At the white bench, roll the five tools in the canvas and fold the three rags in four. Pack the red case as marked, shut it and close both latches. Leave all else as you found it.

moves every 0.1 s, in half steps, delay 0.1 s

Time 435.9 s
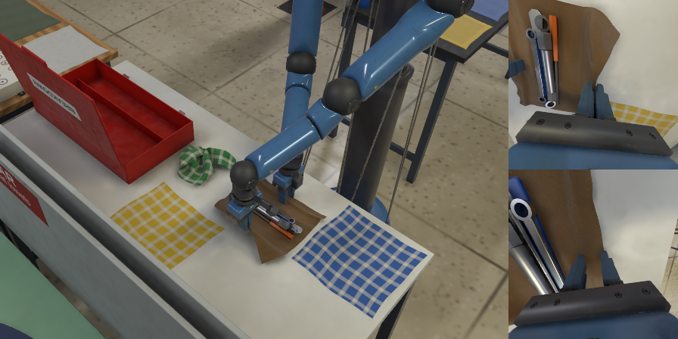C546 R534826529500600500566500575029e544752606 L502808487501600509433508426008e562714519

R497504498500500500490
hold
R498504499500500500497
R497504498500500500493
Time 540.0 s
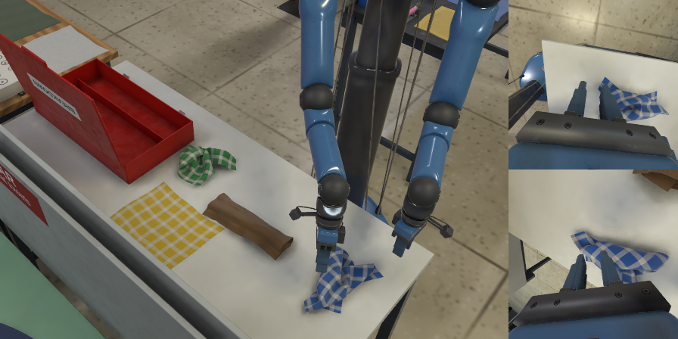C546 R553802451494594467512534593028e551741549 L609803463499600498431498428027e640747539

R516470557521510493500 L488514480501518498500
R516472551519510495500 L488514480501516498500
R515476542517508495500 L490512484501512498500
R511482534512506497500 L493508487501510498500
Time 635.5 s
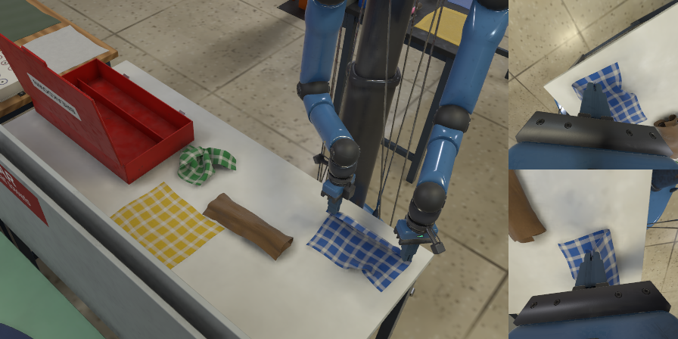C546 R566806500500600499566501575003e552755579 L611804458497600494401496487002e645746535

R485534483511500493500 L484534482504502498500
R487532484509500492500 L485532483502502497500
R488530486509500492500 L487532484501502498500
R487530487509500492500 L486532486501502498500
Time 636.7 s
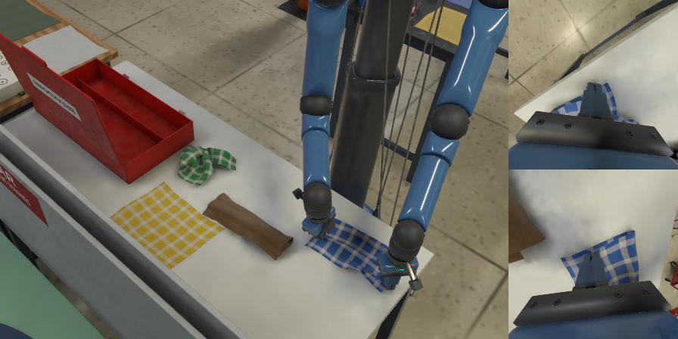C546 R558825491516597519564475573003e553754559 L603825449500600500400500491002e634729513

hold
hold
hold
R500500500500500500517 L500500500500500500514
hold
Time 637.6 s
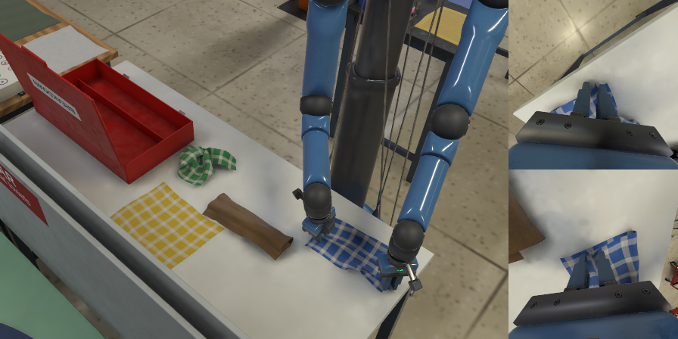C546 R558825491516597519564475573020e553754559 L603825449500600500400500491016e633728512

R496484499497502500504 L500482497500498500504
R491466495496500502508 L501464496500494500508
R491458495493498505500 L504456498500488500500
R492456494493496505500 L506456502500480500500
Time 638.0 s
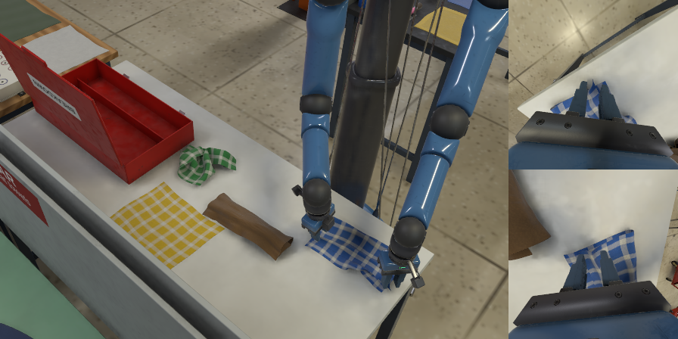C546 R557820490515598516564478573028e553754560 L603820448500600500401500487024e635731515

R495468493492492504500 L505466509502472501500
R499482492493490502500 L506480518502466501503
R501488493493488502500 L507488521502464501500
R501486493493488502503 L507488521502464501500
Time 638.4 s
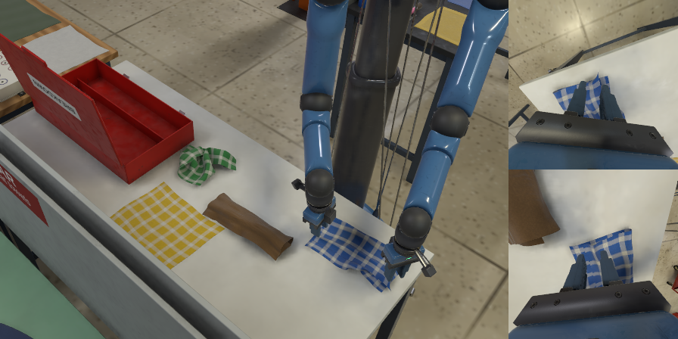C546 R556814489512599512560484578028e553754562 L605813451499600500406500465027e638736520

R501486496493488502500 L508486519502464501500
R501488496493488502500 L508488519503464500500
R502488494493488502500 L507488521503464500500
R501486493493488502500 L507486521502464501504
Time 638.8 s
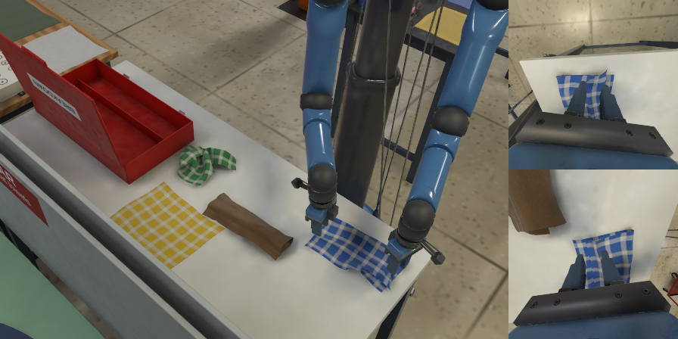C546 R557811488509599507553489584031e553755563 L606810455499600502420500441027e640740525

R501486493493488502500 L507488521502464501500
R501488493493488502500 L508488519502464501505
R502488494493488502500 L508486519502466501500
R502486494493490502503 L507486521502464501507
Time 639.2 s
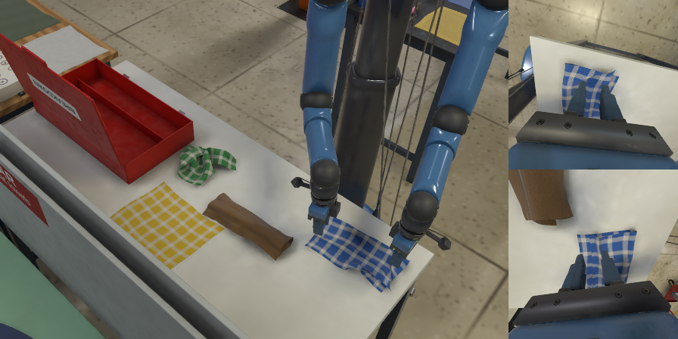C546 R557808486507600502545495589031e553755564 L608808460497600502439500421030e643743530

R502486494493490502500 L505486519502464501500
R501488493494486501500 L505490522502464501500
R506494487497478500500 L501494524502464501500
R513500480498470499500 L493500531502464501500
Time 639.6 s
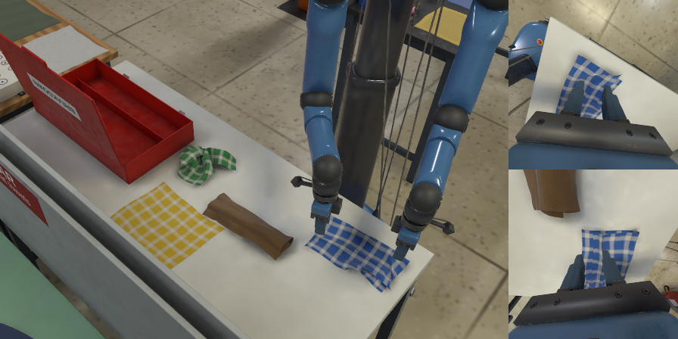C546 R557805484506600499535499594034e554755565 L609805464495600502464500407034e645746535

R517502475500466500500 L489502532502466501500
R516502474500464500500 L489504532502466501500
R516502477500464497500 L489504532499464502500
R516502477500464497500 L490504535499464502500
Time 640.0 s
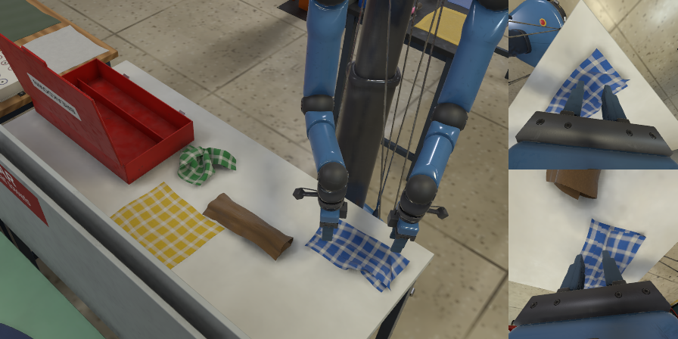C546 R561806479506600500509499600034e554754559 L607806471494600501491500400034e646749541

R516502474498464499500 L490502535500464503500
R516502474498464499500 L489502532502464501500
R517502475500464497500 L489504532502464501500
R516504477501464498503 L489504532500464503500
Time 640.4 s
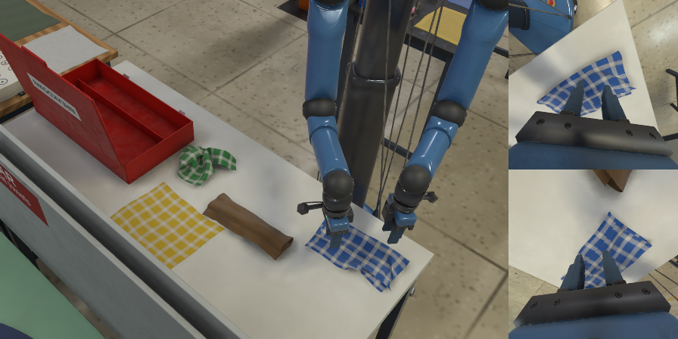C546 R564806473508600502481500598034e555753553 L604806479493600499519500402034e648751548

R516508480500464500500 L488506528499464502500
R518510484498464499500 L484510523500464500500
R520514491500464500500 L481514518500464500500
R522516492500464500500 L479518514500464500500
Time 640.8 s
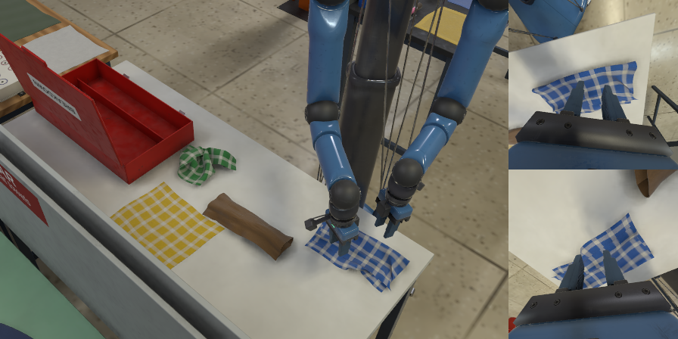C546 R568809469507600504454500589037e556752547 L601808485493600496546500411034e650753553

R522516492500464500500 L479518514502464501500
R522516492500466500500 L478518511502464501500
R519516492498468499500 L481516511500466500500
R518516494498470499500 L483514509500470500500
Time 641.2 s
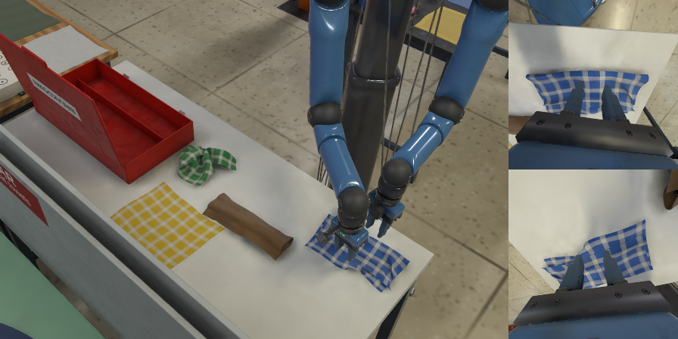C546 R573812467506600506432499573037e558750543 L596812488494600495568500427034e649753554

R517512495500474500500 L484512510500476500500
R511508496500480500500 L488508508500480500500
R507504498 L495504503
R503500500500498500500
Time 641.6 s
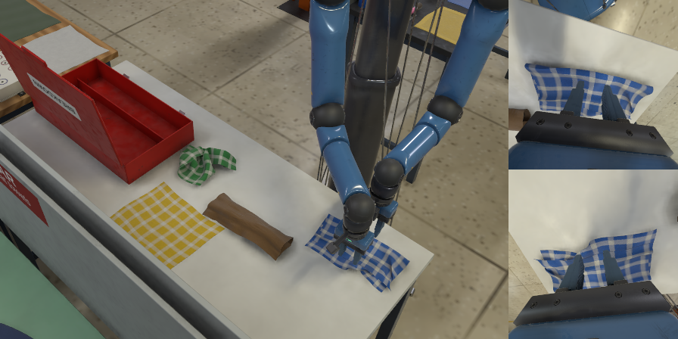C546 R576815466505600507420500560037e559749540 L594815489495600494580500440034e648752554

hold
hold
R488498508500500500497 L507498491
R475498518497500500500 L519496479500502500497
R466498524 L527494470500504500500
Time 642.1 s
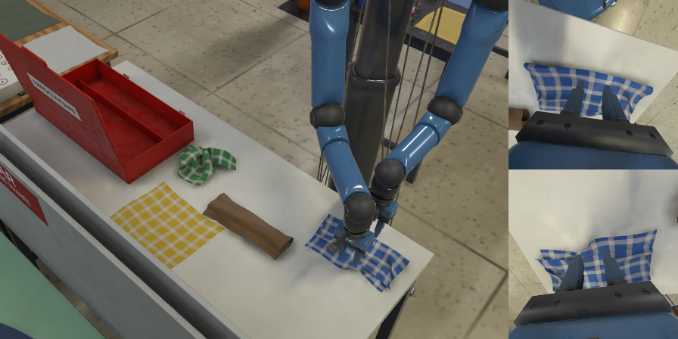C546 R575815467505600507420500560037e559750541 L594815488495600494580500440034e648752554

R458498528499500502500 L532492464501504498500
R455498528499500502496 L534494461501506498500
R456500529499500502500 L532496459501506498500
R466504524498500503500 L515500456501506498500
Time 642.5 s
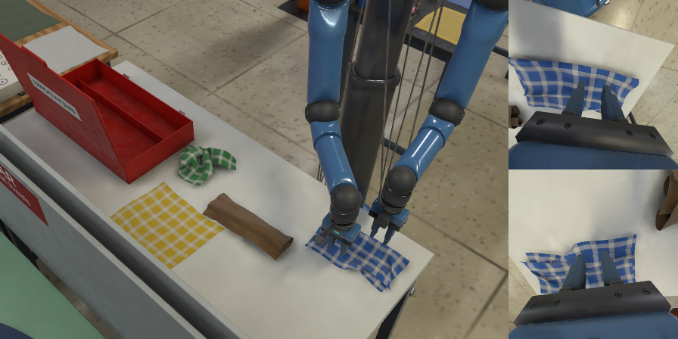C546 R566814472504600505420500560030e556752549 L601813481495600495578501437031e648752550

R476508517498500503500 L496506453502506497500
R482510513498500503500 L487510452501504496500
R483510512 L483510451501506496500
R483510512496500502500 L483510451501506498497
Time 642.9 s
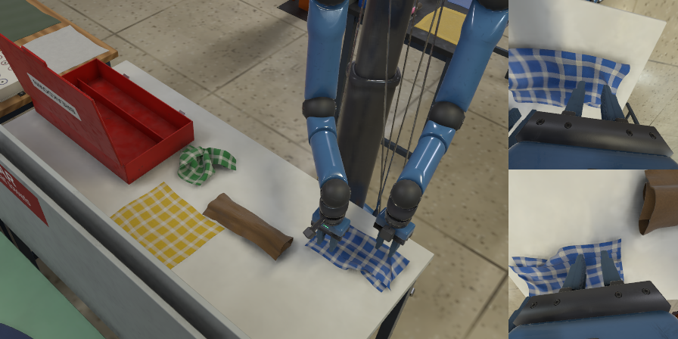C546 R560816477502600503420500560030e554753555 L602815470497600497575500434031e644748541

R483510512 L483510451501506498500
R483512515498500503500 L483510451501506498497
R483512512498500503500 L483512453501506498500
R487514510 L486516460501506498500
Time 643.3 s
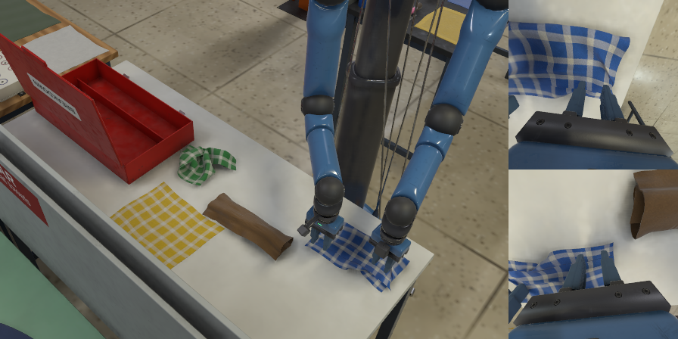C546 R556818480501600501420500560030e554754559 L598817459499600499572500430028e637740528

R491518508499500502500 L487520469501508498500
R493520505 L491524480501508498500
R498518503 L493522489500506500500
R499510502 L497512498
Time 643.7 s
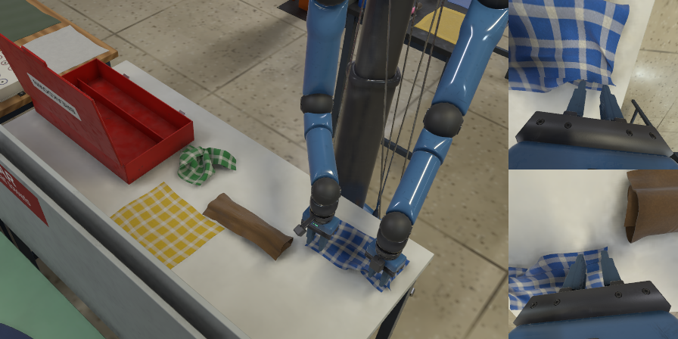C546 R554822481500600500420500560030e554754561 L595822452500600500568500426028e630729515

L499504502
hold
hold
R500504500 L500504500498502503500
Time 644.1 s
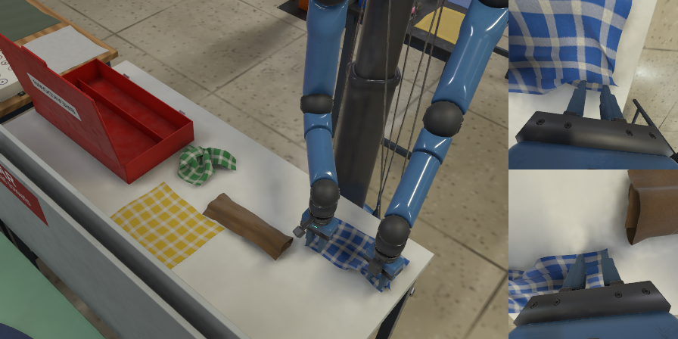C546 R554824482500600500420500560030e554754561 L594824452500600500567500426028e629726513

R499510502 L501508498495502506500
R499510502 L501510498495500506500
R498510503 L500510500495500506500
L500506500
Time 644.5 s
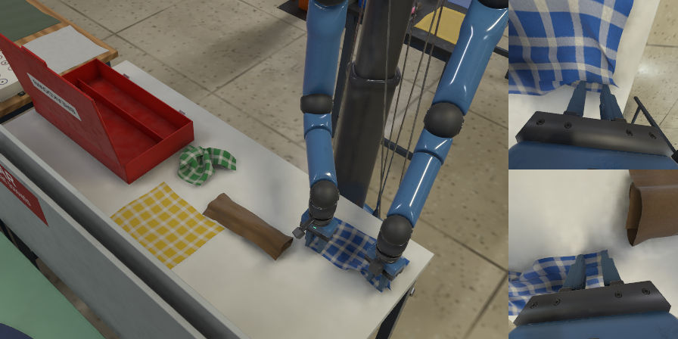C546 R554825482500600500420500560030e554754561 L595825451496600497566500425028e631729515

R500502500498500499497
R500500500498500499509
hold
hold
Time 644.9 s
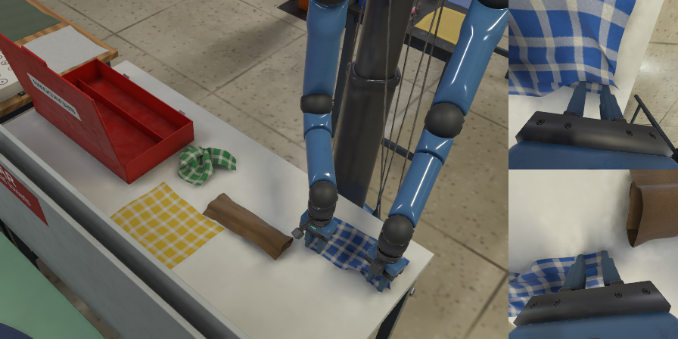C546 R553826482500600499420501560028e554754561 L595826451495600496566500425028e632730516

hold
hold
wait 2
L500500500
R500502500 L500502500
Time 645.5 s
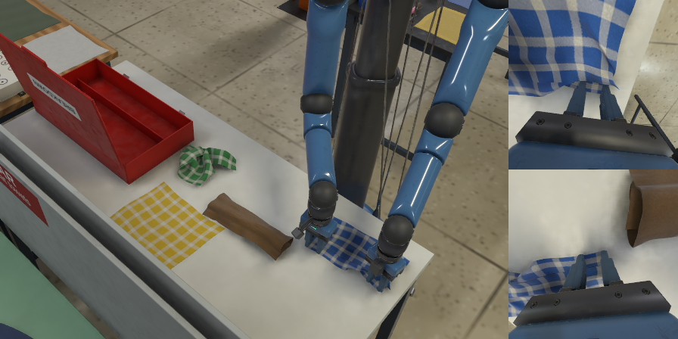C546 R553826482500600499420501560029e554754561 L595826451495600496566500425028e632730516

R500504500 L500502500
L498502499
R500504500500500500493 L498504499500500500494
L500504500
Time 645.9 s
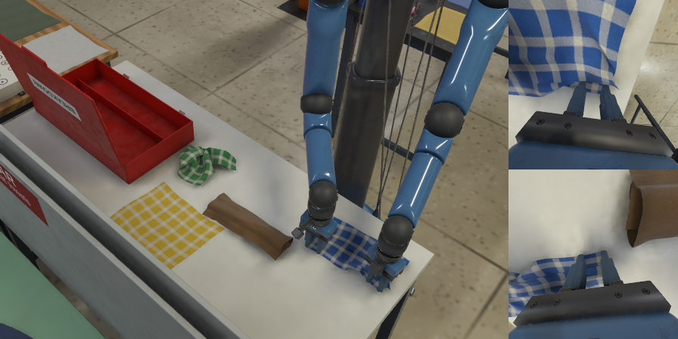C546 R553826482500600499420501560029e554754561 L594826451495600496566500425028e631730515

hold
R502504501501500498504
L500506500
R500506500500500500500
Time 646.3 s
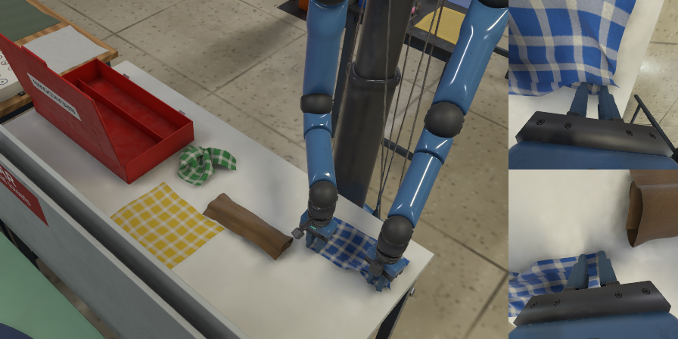C546 R554826482500600500420501560022e554754561 L594826451495600496566500425023e631729515

R500506500500500500496 L502504501500500500496
hold
hold
R500504500
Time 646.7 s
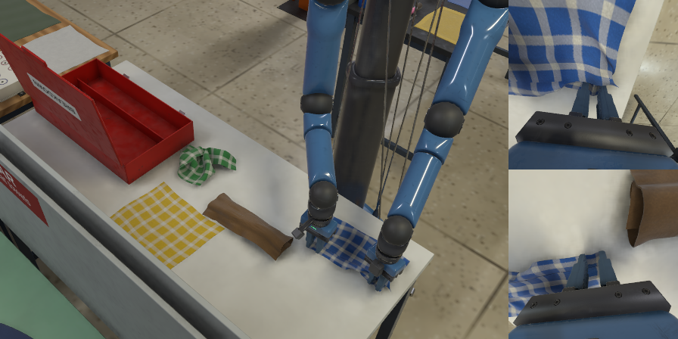C546 R554826482500600500420501560022e554754561 L594826451495600495566500425018e631729515

L500506503
hold
R500504500500500500494 L502506501500500500494
hold
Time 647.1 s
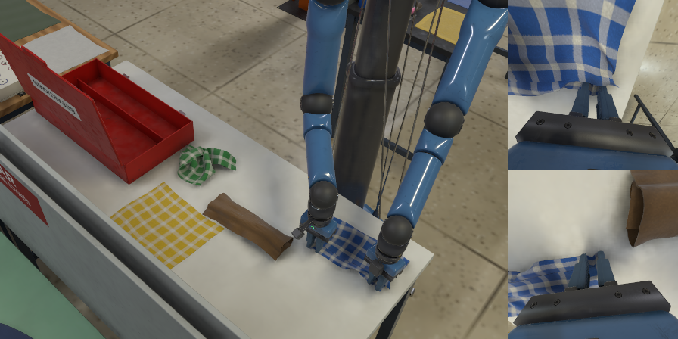C546 R554826482500600500420501560018e554754561 L594826451495600495566500425018e631729515

hold
hold
hold
R500506500
R500506500500500500497 L502504501500500500497
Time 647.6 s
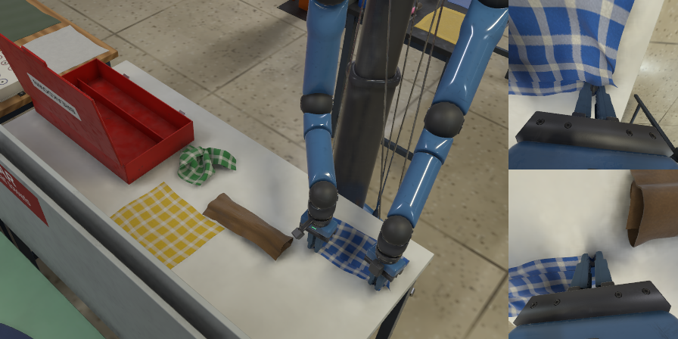C546 R554826482500600499420501560013e554754561 L594826451495600495566500425013e631729515

R499504502500500500505 L502504501500500500497
L502506501
hold
R500506500
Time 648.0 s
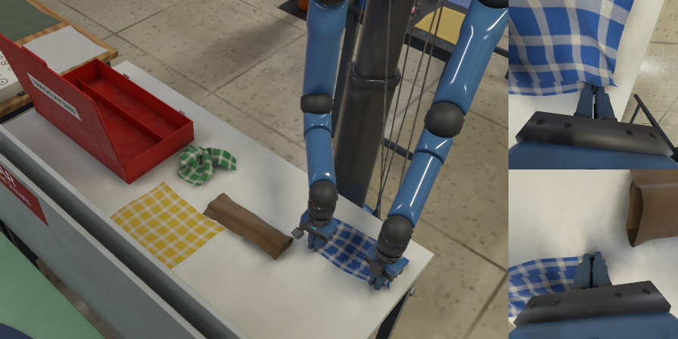C546 R553826482500600499420501560008e554754561 L594826451495600495566500425010e631730515

hold
R500506500502500501505 L502506501502500501497
hold
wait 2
R500506500500500500490 L502506501500500500495
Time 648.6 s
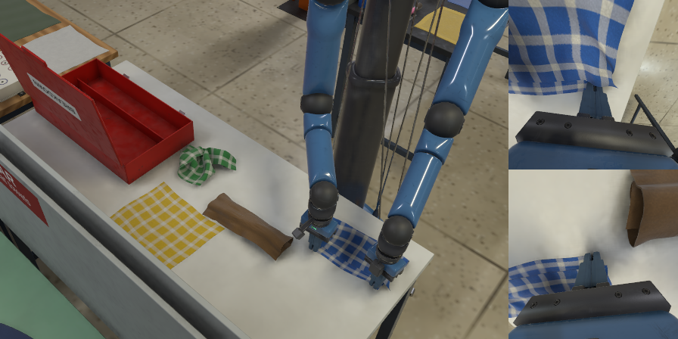C546 R554826482500600500420500560004e554754561 L594826451494600495566500425004e631729515

R500504500
hold
R499506502
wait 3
R499504502
hold
hold
R501496498501500498510
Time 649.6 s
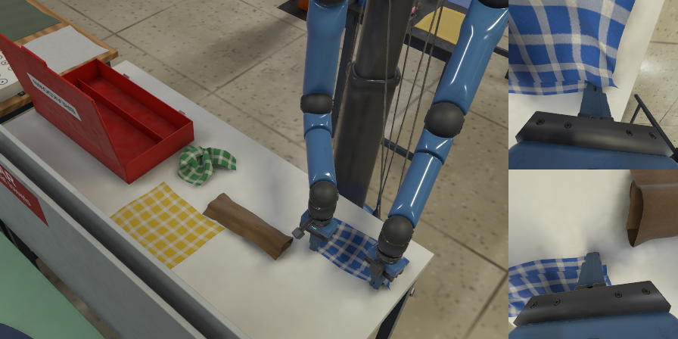C546 R554826482500600499420500559000e554754561 L594826451494600495566500425002e631729515

R502492497503500500538
R506490492
R507492491
R506496492
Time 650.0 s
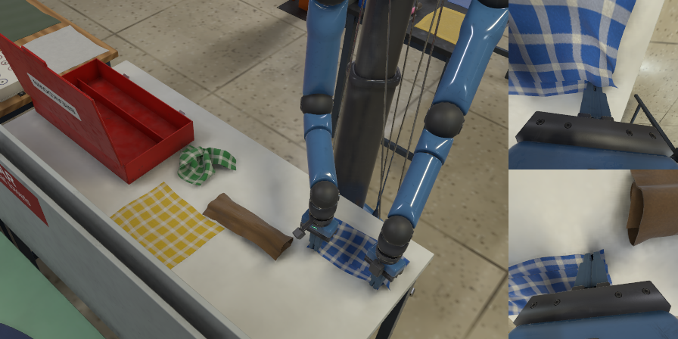C546 R554825481500600501420500559011e554754560 L594826451494600495566500425002e631729515

hold
hold
hold
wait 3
R501508498
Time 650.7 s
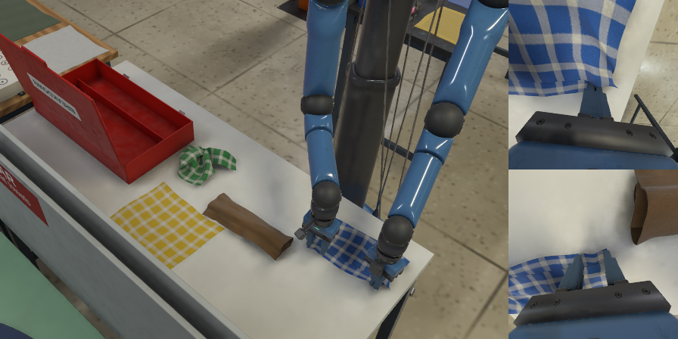C546 R555824480500600501420500559038e554754559 L594826451494600495566500425002e631729515

R501516498
hold
R500502497
R500502497497500500500
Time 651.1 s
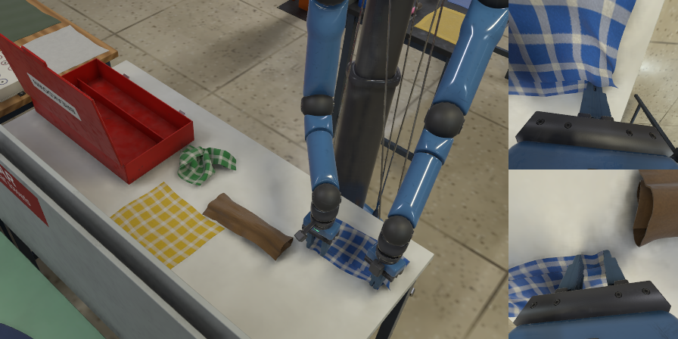C546 R555826480500600501420500560038e554754559 L594826451494600495566500425002e631729515

hold
R500502500500500500500
hold
hold
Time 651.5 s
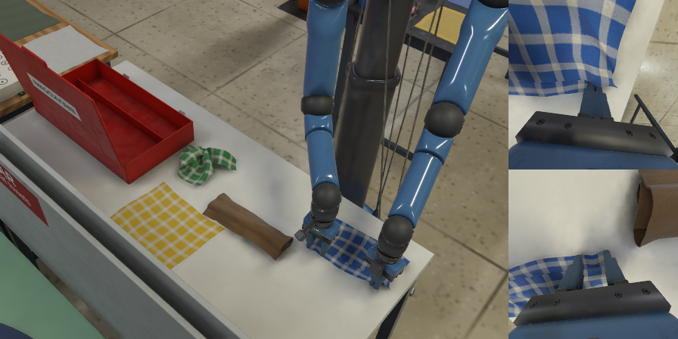C546 R555826480500600500420500560038e554754559 L594826451494600495566500425002e631729515

R500504500
hold
R500504500500500500493
hold
R500506500
R500506500500500500504
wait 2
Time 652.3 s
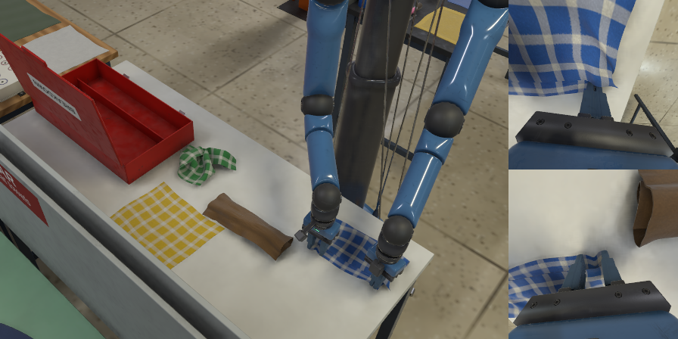C546 R555826480500600500420500560031e554754559 L594826451494600495566500425002e631729515

R500504500500500500496
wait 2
R500506500
R500506500498500499495
R500504500
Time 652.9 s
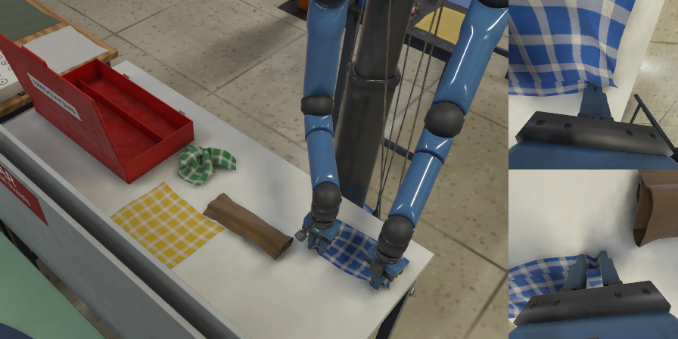C546 R555826480500600500420500560023e554754559 L594826451494600495566500425002e631729515

R500504500500500500495
R501506498
R501506498501500498495
hold
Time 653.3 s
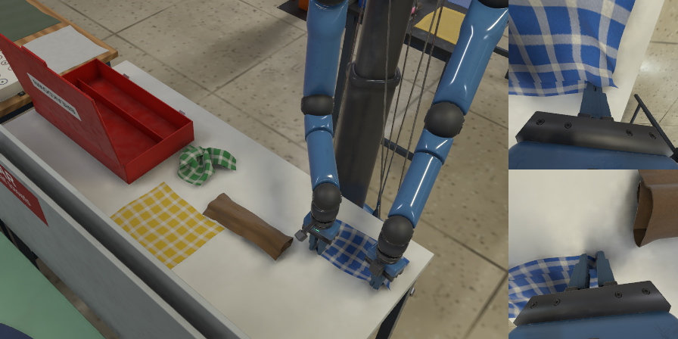C546 R555826480500600500420500560013e554754559 L594826451494600495566500425002e631729515

R500506500500500500496
hold
R500506500500500500497
hold
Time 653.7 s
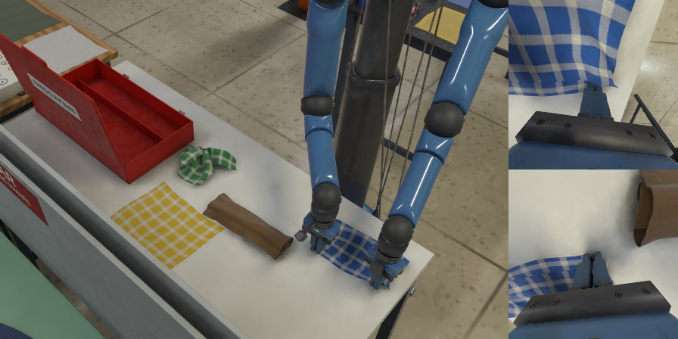C546 R555826480500600500420500559004e554754559 L594826451494600495566500425002e631729515

hold
hold
hold
hold
R500508500
R500508500500500500500
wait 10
R499506502
hold
R500508500
hold
hold
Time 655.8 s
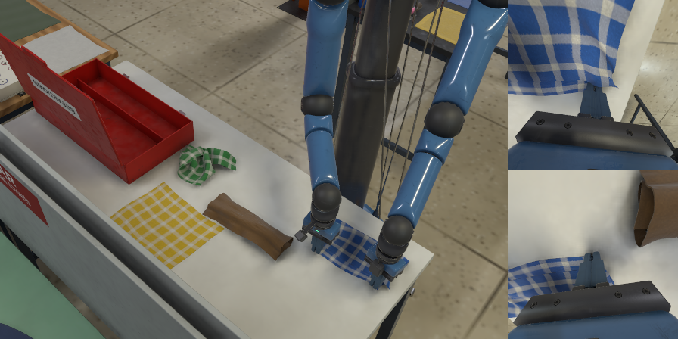C546 R555826480500600500420500560003e554754559 L594826451494600495566500425002e631729515

hold
hold
hold
R499506502
hold
hold
R499508502
hold
hold
hold
R499506502
hold
hold
R499508502
hold
hold
hold
R499506502
hold
hold
R499508502
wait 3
R499506502
hold
hold
R499508502
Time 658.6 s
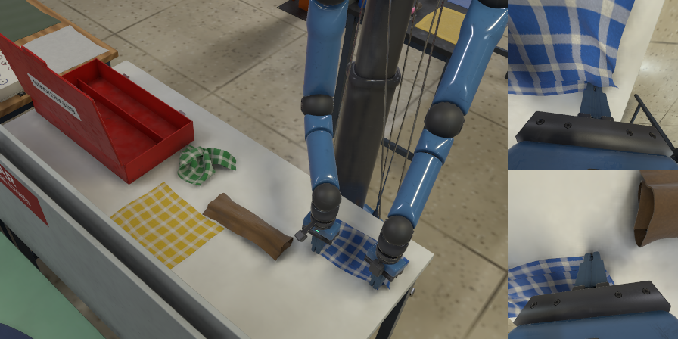C546 R555826480500600500420500560003e554754559 L594826451494600495566500425002e631729515

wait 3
R499506502
hold
hold
R500492503499500502500 L503490502498498499500
R502476504495500503500 L505474504494496501500
R503458505492498504500 L506458505493494502500
R504446508491498505495 L508446509490494503500
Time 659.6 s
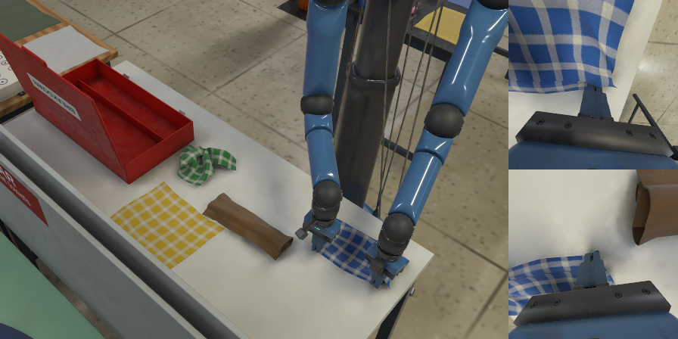C546 R556824480499600498420501560003e554755561 L595824451494600493567499426002e634735520

R504442508491500505500 L510440510490494503500
R504442508491500505500 L509442507490492503500
R503444505491498505500 L509444505490492503500
R505446504491498505500 L509446505492494501500
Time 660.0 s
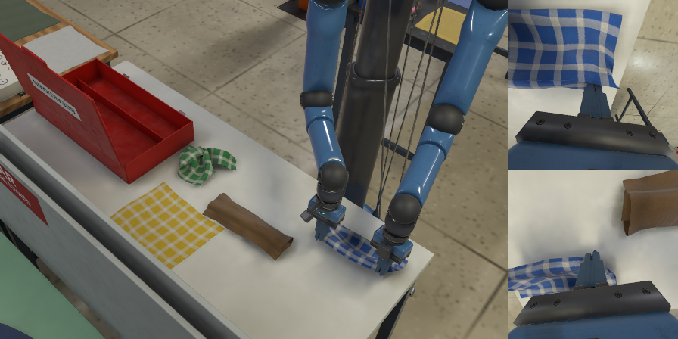C546 R557811482496599490419502559002e554755567 L596811453492599486571496430002e639743531

R507448503490498503500 L513446506490494500500
R510446503487496500500 L519446508488494498500
R512446504486494502500 L521446509488494498500
R513446506486494502500 L521446509487494500500
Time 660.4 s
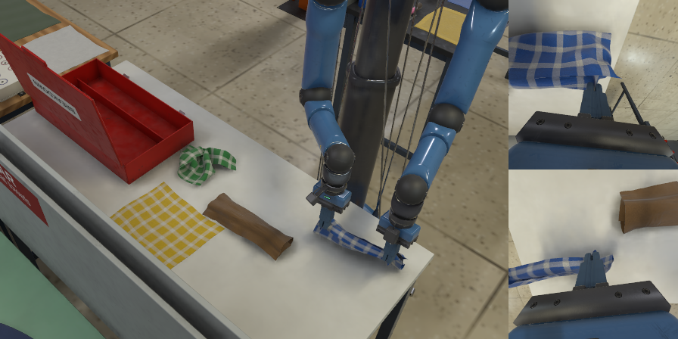C546 R558799482494598481418506557002e553755572 L599799455492597478575491434002e643747537

R515448504489494501500 L521446509487494500500
R513448503489494501500 L521446506488494498500
R512448502486494502500 L521448506488494498500
R512448502486496502500 L521448506490494500500
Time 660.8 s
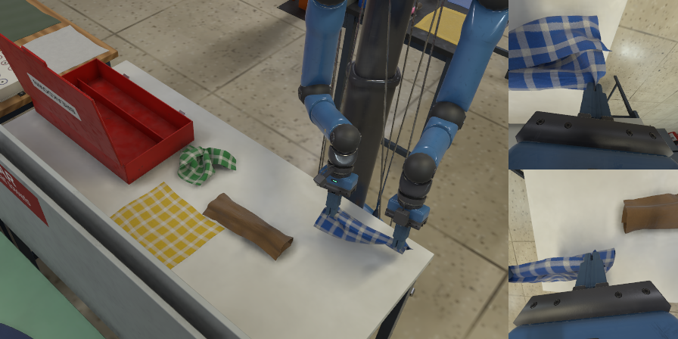C546 R562787483494596471415511552002e553755576 L603787457493595469577485438002e646749543

R513446503486496502500 L522446507488494498500
R513446503487494500500 L522446507488494498500
R516448502489494501500 L524448509488494498500
R517450501490492503500 L528448510488492498500
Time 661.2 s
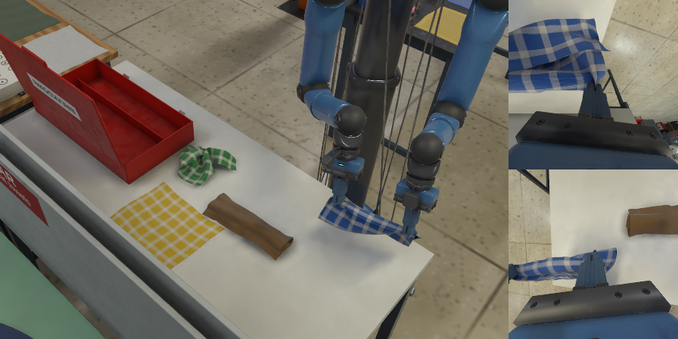C546 R565775484495592460413516548002e552755578 L608775459494592461580481443002e648751546

R518450499490492503500 L531450509490492500500
R518450499492492501500 L531452509490492500500
R517454501492492501500 L529454508490492500500
R514458501492494501500 L526456506491492498500
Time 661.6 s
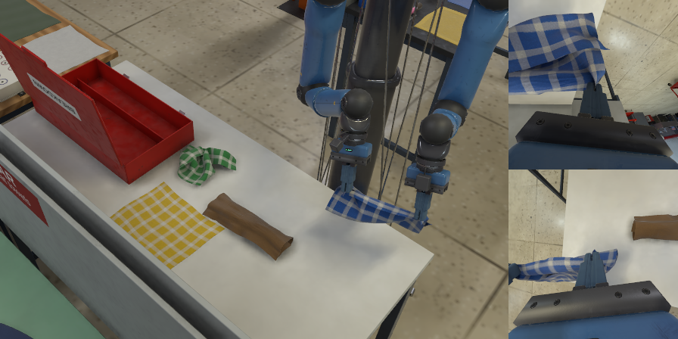C546 R569764484497588453411519541002e552755576 L613764462496589454583477449002e649752549

R512464502493496502500 L522464505493494497500
R507474501496496502500 L517474504494496498500
R503486500 L512488502
L507496498498498499500
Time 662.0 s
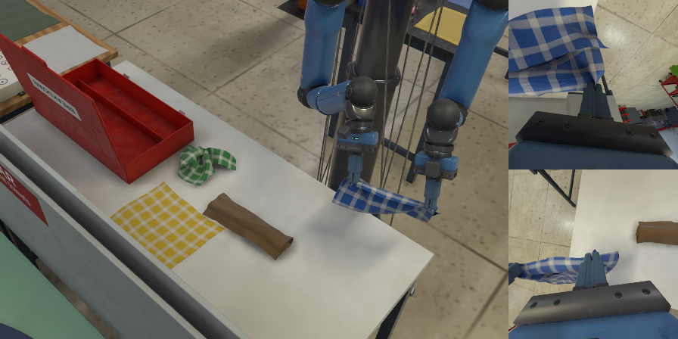C546 R572756484499585448409521536002e553755574 L618755464498586449585475454002e650752550

hold
hold
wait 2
B500500499
B497503490
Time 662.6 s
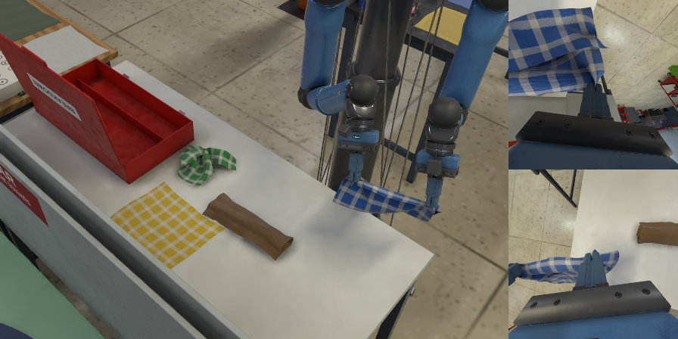C546 R572755484499585448409521536002e553755574 L618755464498586449585475455002e650752550

B493508474
B489513458
B486516446
B484518440
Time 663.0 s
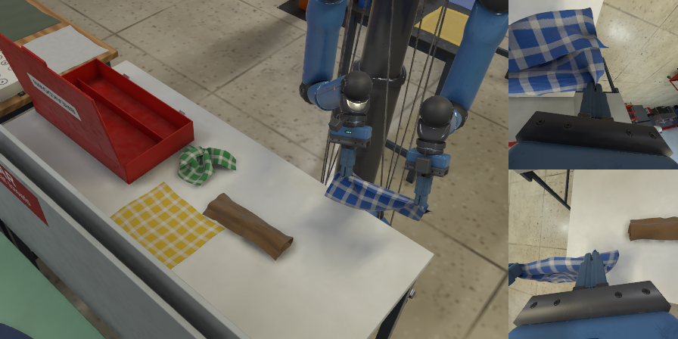C546 R566755491494586448413521544002e555755580 L609755466493586449581475447002e650752550

B484518439
B486516445
B489512457
R495504496502500501500 B493508473
